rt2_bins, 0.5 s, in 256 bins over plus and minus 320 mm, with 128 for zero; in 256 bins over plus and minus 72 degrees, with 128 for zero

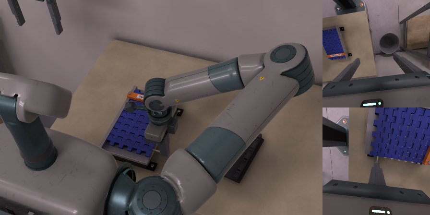R 392 -105 60, 0 0 -100, 100 1 0, 0. L 548 359 310, 0 0 -100, 0 100 0, 128. Base. Camera -318 -479 1215, 57 30 -76, 38 -92 -8

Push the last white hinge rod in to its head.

0 128 135 128 128 128 128 255 128 128 128 128 128 128 0 128 128 128
